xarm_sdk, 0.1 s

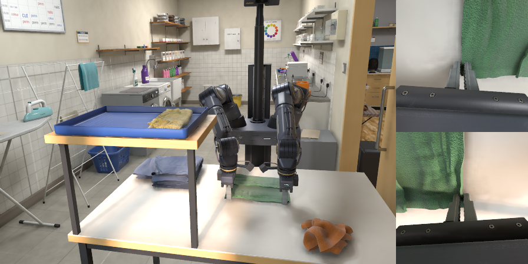R 624 -76 815, -12 0 -99, 99 1 -12, 6. L 628 144 815, -12 0 -99, -99 -1 12, 7. Base. Camera 1798 93 1415, -94 -23 -27, -23 97 -3
right.set_servo_cartesian([623.6, -76.2, 814.8, -172.8, 0.0, 90.6])
right.set_gripper_position(48)
left.set_servo_cartesian([627.6, 143.7, 815.0, 173.0, -0.2, -89.3])
left.set_gripper_position(55)
base.move(0.0, 0.0, 0.0)

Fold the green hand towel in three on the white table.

right.set_servo_cartesian([622.5, -76.1, 811.9, -172.8, 0.0, 90.6])
right.set_gripper_position(157)
left.set_servo_cartesian([627.8, 143.5, 814.1, 173.1, -0.2, -89.3])
left.set_gripper_position(32)
base.move(0.0, 0.1, 0.0)
